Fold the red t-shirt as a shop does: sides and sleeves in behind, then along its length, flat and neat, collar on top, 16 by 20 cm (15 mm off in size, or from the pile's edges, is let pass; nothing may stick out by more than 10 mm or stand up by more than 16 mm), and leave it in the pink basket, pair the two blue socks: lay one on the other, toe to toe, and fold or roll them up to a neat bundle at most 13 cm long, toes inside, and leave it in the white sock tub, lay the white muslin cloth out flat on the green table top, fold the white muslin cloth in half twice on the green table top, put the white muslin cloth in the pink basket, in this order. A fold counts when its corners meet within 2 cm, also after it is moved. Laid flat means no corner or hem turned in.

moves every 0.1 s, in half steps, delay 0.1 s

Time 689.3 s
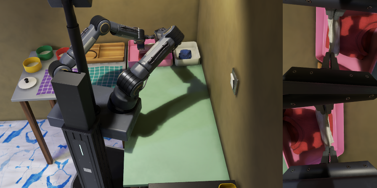C543 R508816709492575565499434575003e526732604 L480816709503575566501566425004e428726631

R498526478e498498500 L497526476
R497526476e496498502 L498526478
R497526476e494496503 L498526478
R498524478e491494507 L498524478
R498526478502500498500e483490512 L497526476502500502500e513512493
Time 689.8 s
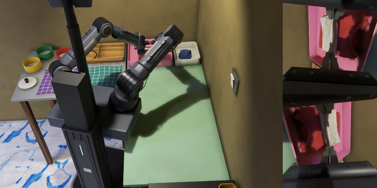C543 R508823704492575565499434575003e524730605 L480823703503575566501566425003e431727628

R498528478 L498526478e515514490
R496530476502500500500 L498528478502500500500e519516486
R496526478502500500500 L498526480e520516484
R496522482504500500500 L498522480504500500500e518514484
R499516486 L497518486
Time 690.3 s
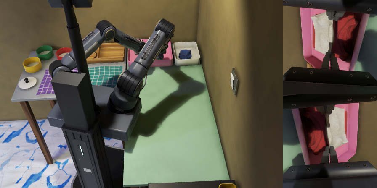C543 R508830699492574567499433574003e511723613 L480830699503574567500567426003e436730624

R501514488 L497516488504500500500
R499508492502500500500 L499506494
hold
hold
hold
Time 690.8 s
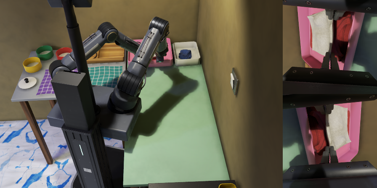C543 R508832697492573568499432573003e507723615 L481832697503573568500569427003e437732622

hold
R498498500500500498510 L498500500500500500510
R498498502500500500511 L498500502
R496498504 L496498504
R498498502500500500513 L496496504500500500512
R498496502
R498496500
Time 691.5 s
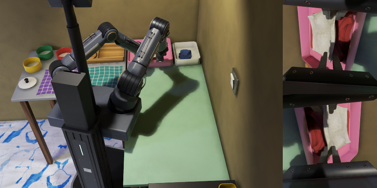C543 R508832698492573568499432573016e508724615 L480832698503573568500568427015e437732623

hold
L498496498
R497492490 L499492492
R496486484 L498486484
R498480478 L498480478
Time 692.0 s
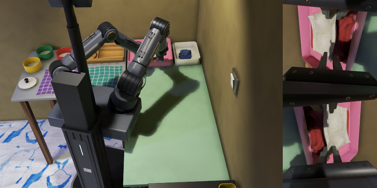C543 R508831697493573568499432573016e508722614 L481831697503573568500568427015e437731622

R497480476500500500503 L498478478500500500503
R497476476 L497476476
R496472478500500500506 L498472478500500498507
R496468484498500500500 L498468484498500498500
R495468488494500499500 L499466488494500501500
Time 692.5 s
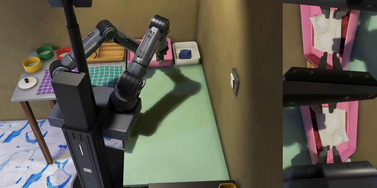C543 R508825692492573568499432573022e509716608 L481825692503573568500568427019e435724619

R501468494492502499500e570510442 L497466492492500501500
R502460496490502499506e593530432 L498460496488500499506
R502450498484500500500e578530442 L498452498482500500500
R494442505478498500500 L499444506478498498500
R491444513472498501500 L497446514474498499500
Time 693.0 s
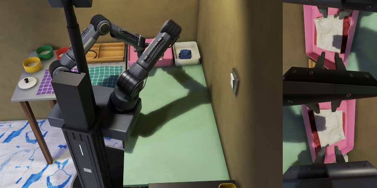C543 R509815691494580560499440580028e525720595 L481815691503580560500560420028e425717626

R493458513476498501500 L496460517476500501500
R495476509 L497476510
R496492500496500500503
hold
hold
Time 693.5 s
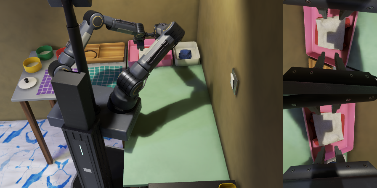C543 R508808693493587548499451587029e525721596 L481808693503587549501549413028e420717632

hold
hold
hold
R496492482498502498504 L483488490498502498506
R494482464496504498514 L466478479498504498516
R492472443496506500500 L445466470496506498500
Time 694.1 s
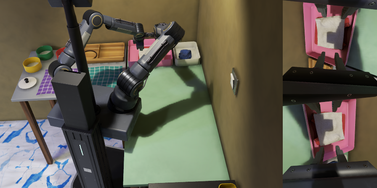C543 R508807690494588547500453588045e525719594 L478806692504588548500548412031e416713631

R492468428494508501511 L432460461496510498524
R493470418492510501500 L421460458494510499500
R493474414490512501508 L413464455494510499509
R495484410490512501500 L409476457492510499500
R495492410488510501506 L407486457492510501506
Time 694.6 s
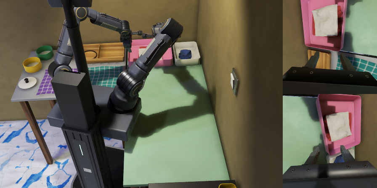C543 R507800670497591542509458591064e520706579 L458797681509590543493544410064e396698626

R497498412488510501500 L405494460492510501500
R497500414488512501506 L405494462492510501506
R497502410488512501500 L402496462492508503500
R497504410488512503506 L402496462492508503506
R498510408486512503500 L400496462492510503500
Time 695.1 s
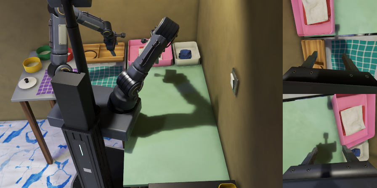C543 R506801647499594533519468593082e514697566 L433796671512592536484538409082e375690621

R499512410486512503506 L400496464492510501505
R501516415488510501500 L404498468492508501500
R502518425490510501500 L412500471492506501503
R501518438492508501500 L427500477494506503500
R501514454494506501500 L446500484496504502500
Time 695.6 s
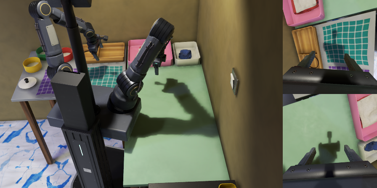C543 R506805627500597524528477593088e509693557 L410796664513595529477532408090e356688611

R501508474 L471498491
R499504490498502500503 L487498495498500500500
R500500498
hold
L500500498
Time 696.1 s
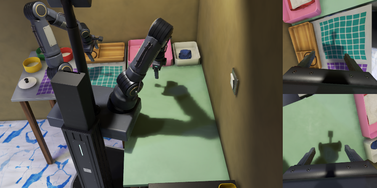C543 R507806623500598522530479593091e508693556 L406796663513595528476531408090e354687609

hold
R498498498
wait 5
R502500498
hold
hold
hold
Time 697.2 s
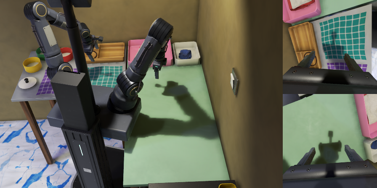C543 R507806623500598522530479593091e508693556 L406796663513595528476530408090e354687610

R498498500 L500500498
hold
hold
hold
hold
hold
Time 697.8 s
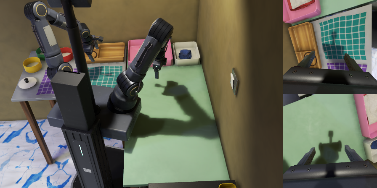C543 R507806624500598522530479593091e508693556 L406796663513595528476530408090e354687610

hold
hold
hold
hold
hold
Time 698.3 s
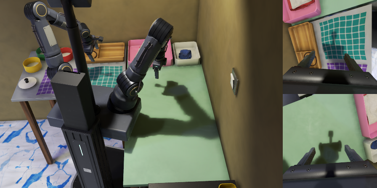C543 R507806624500598522530479593091e508693556 L406796663513595528476530408090e354687610

done
